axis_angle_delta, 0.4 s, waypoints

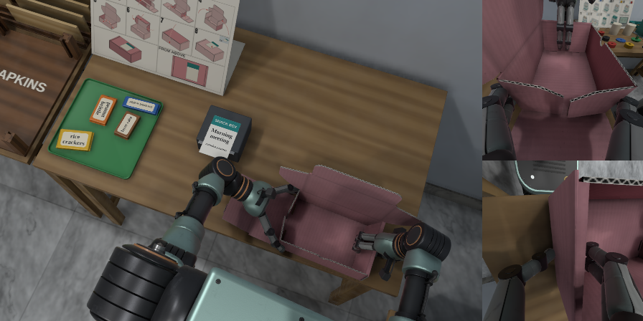R 413 -104 21, -1 32 -95, -3 95 32, 25, tips 0 -19 144, 12 23 146, -12 23 145. L 406 101 39, 3 -88 -47, -100 -3 0, 126, tips 0 84 140, 12 -77 144, -12 -75 145. Base. Camera 59 91 1279, 33 15 -93, 41 -91 0

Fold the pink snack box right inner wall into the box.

right position: 0.0 -0.6 -0.1; rotation: 1.00 0.09 -0.01 6.7; gripper: 0.9; thumb: 0.0 0.9 -0.3; index: 0.0 -1.4 -0.3; middle: 0.0 -1.1 -0.2
left position: 0.1 -0.1 -0.1; rotation: 0.54 -0.71 0.45 0.1; thumb: 0.0 -0.6 0.3; index: 0.0 0.3 0.2; middle: 0.0 0.5 0.2
base: 0.0 0.0 0.0
